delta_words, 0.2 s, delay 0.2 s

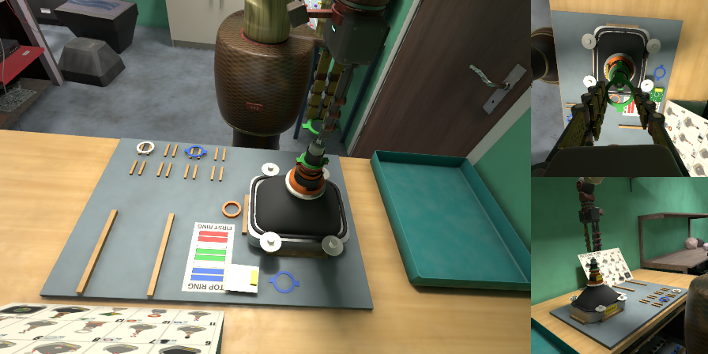R 133 295 405, -1 100 1, 10 1 -99, 42. Base. Camera 1400, 8 75 66, 99 -10 0

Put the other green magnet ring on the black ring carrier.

R right 7 down 33 ccw 1 close 8 B500500500
